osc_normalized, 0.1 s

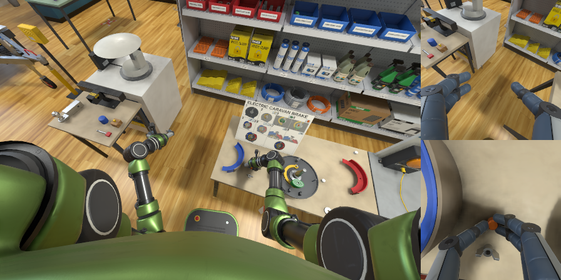R 476 -218 823, 14 1 -99, 5 -100 0, 8, tips 0 -12 144, 12 12 146, -12 14 146. L 497 320 1106, 72 26 -64, 34 -94 0, 69, tips 0 44 145, 12 -43 146, -12 -42 146. Base. Camera 99 8 1791, 49 6 -87, 12 -99 0

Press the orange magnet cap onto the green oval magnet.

[-0.024, -0.066, 0.092, 0.000, 0.001, -0.041, 1.00, 0.000, 0.000, 0.000, 0.000, 0.000, 0.000, 0.000, 0.000, 0.000, 0.000, 0.000, 0.000, 0.000, 0.000, 0.000, -0.10, 0.000, 0.000, 0.000, 0.000, 0.000, 0.000, 0.000, 0.000, 0.000, 0.000, 0.000, 0.000]
